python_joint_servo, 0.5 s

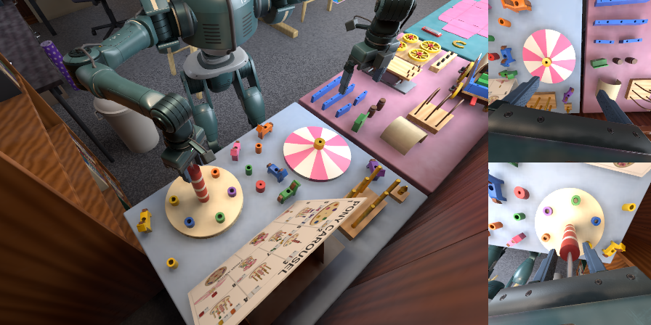R joints 102 44 -96 77 -82 94 -6, 543 -285 198, 0 0 -100, 63 -78 0, 49. L joints 115 40 -103 80 108 -97 39, 522 240 275, 0 0 -100, 0 100 0, 110. Torso joints 324. Base. Camera 926 -291 750, -52 20 -83, 41 91 -3
right.servo_j([1.774, 0.774, -1.681, 1.351, -1.435, 1.636, -0.104])
right.gripper.move(0.049)
left.servo_j([2.009, 0.694, -1.795, 1.393, 1.889, -1.691, 0.681])
left.gripper.move(0.110)
torso.move(0.324)
base.move(0.000, 0.000, 0.000)

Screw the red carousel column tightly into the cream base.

right.servo_j([1.756, 0.774, -1.651, 1.350, -1.453, 1.650, -0.691])
right.gripper.move(0.004)
